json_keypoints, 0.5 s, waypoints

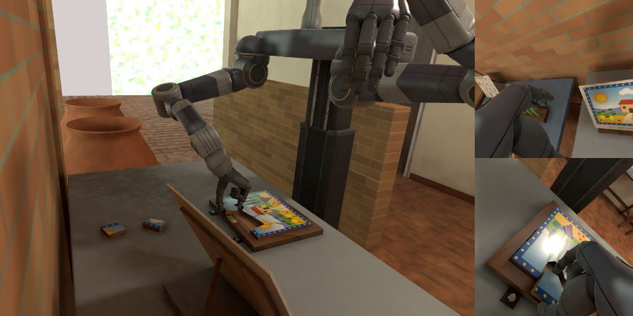R 301 7 36, 8 -2 -100, -99 7 -8, 31, tips 15 15 124, 14 77 126, 6 45 63, -10 42 56, -22 41 51. L 402 411 443, 0 0 -100, -87 -50 0, 96, tips 15 12 123, 21 -106 124, 4 -106 125, -13 -107 122, -28 -104 102. Base. Camera 829 689 475, -59 -74 -32, -79 61 6
{"right": {"points": [292.4, 10.3, 155.2, 326.6, 5.7, 37.6, 276.4, 9.2, 33.7], "thumb": [14.5, 15.4, 124.4], "index": [13.9, 76.6, 125.8], "middle": [6.5, 45.2, 62.9], "ring": [-10.0, 42.5, 56.0], "little": [-21.6, 41.3, 51.3]}, "left": {"points": [401.2, 411.1, 562.6, 351.4, 381.8, 442.4, 451.8, 439.9, 442.7], "thumb": [15.0, 12.0, 123.1], "index": [21.1, -105.7, 124.2], "middle": [4.0, -106.2, 125.3], "ring": [-12.5, -106.9, 121.6], "little": [-28.1, -104.4, 102.2]}, "base": [0.0, 0.0, 0.000]}

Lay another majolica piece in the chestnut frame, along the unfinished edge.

{"right": {"points": [310.8, 8.7, 159.3, 317.7, 6.0, 36.7, 266.4, 9.7, 44.8], "thumb": [14.6, 14.3, 124.4], "index": [14.9, 79.2, 125.8], "middle": [6.5, 43.5, 71.4], "ring": [-10.0, 41.3, 61.7], "little": [-21.2, 39.9, 56.1]}, "left": {"points": [401.1, 411.1, 562.5, 351.4, 381.9, 442.4, 451.8, 439.9, 442.7]}, "base": [-0.1, 0.2, 0.000]}
